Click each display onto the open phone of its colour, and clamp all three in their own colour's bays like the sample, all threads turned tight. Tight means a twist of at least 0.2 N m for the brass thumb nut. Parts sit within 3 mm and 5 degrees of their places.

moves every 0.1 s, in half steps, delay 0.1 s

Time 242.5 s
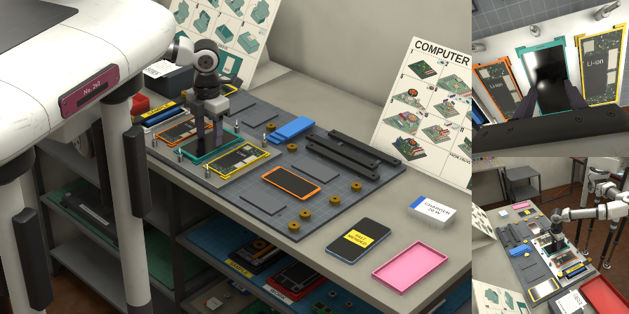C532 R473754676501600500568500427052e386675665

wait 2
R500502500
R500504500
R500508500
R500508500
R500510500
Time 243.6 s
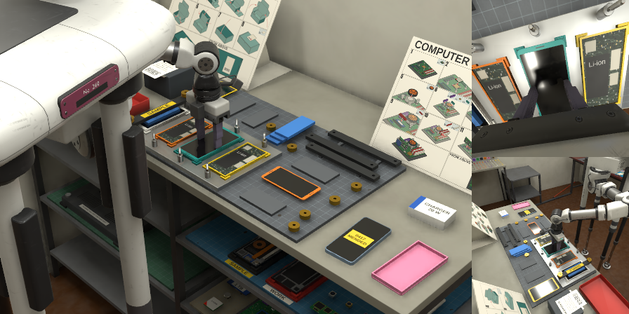C532 R473755676501600501568500427052e386675665

hold
hold
hold
R500498500
R502478499498502500521
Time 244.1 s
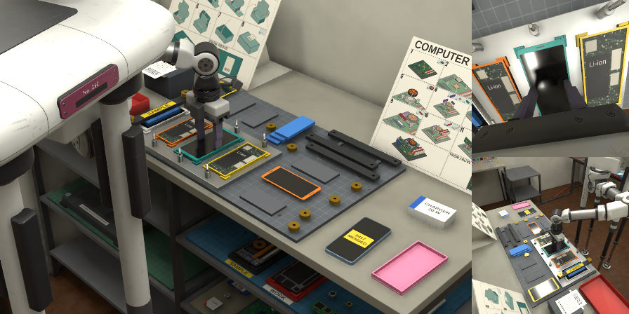C532 R473755676501600501568500427052e386676665

R512468491500508500500
R523472481500516500500
R534486469500528500500
R541496464500536500500
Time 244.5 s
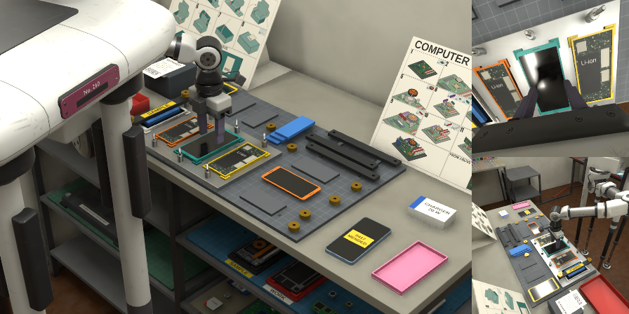C532 R475751675500600501565500424056e388673665

R544498461500540500500
R546500459500542500500
R546500459500542498500
R548500460500540498500
